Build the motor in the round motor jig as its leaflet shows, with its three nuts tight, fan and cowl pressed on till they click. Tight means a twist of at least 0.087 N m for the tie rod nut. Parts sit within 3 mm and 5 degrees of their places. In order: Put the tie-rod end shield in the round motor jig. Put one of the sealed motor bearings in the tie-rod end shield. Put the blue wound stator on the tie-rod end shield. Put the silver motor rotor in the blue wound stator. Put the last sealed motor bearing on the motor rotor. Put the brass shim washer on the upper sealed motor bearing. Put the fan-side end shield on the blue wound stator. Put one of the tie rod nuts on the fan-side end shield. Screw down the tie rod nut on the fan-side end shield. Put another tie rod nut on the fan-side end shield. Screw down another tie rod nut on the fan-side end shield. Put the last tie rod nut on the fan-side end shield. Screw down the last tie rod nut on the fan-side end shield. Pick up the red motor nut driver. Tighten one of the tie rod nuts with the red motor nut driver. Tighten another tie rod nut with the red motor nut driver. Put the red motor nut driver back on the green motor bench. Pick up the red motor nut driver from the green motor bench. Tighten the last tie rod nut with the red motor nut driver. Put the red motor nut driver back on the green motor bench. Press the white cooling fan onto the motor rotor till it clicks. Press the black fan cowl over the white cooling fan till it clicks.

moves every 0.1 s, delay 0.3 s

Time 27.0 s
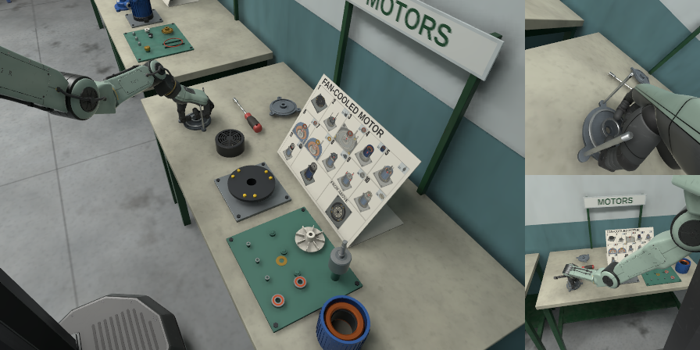C546 R436707522500600500592500540020t522528629i523583631m508552590r487548580e386618429

Rt501503498i501495498m500500497r500501497
Rt501504499m500500497
R500500500i501494499r500500498
R500499500t501505498m500500498r500500498
R500498500t501506498i501493498
R500498500
R500497500
R500496500t500509497i501491497m500500498r500500499
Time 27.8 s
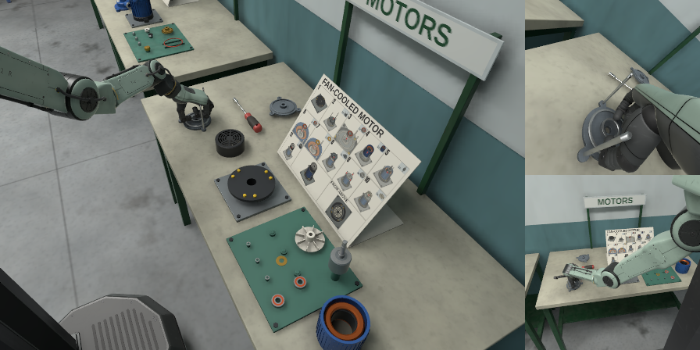C546 R436707522500600500592500540020t522528629i523582631m508552585r487549576e386619429

R500492500
R500487501t501510496i502489496r500500498
R500484500t501507497i501492497m500500499
R500484499t501505499i501495499
R500484499t499494503i499503503m500500507r500499506
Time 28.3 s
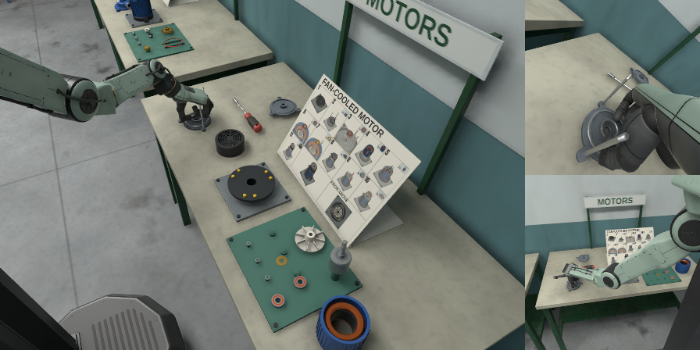C546 R436704522500600500592500540010t522535627i524575629m508552583r487549575e386620427

R500486500t499496503i499501503
R500492500t499499503i500499503
Rt500503501
Rt500505500i501495500
Rt500506500i500495500
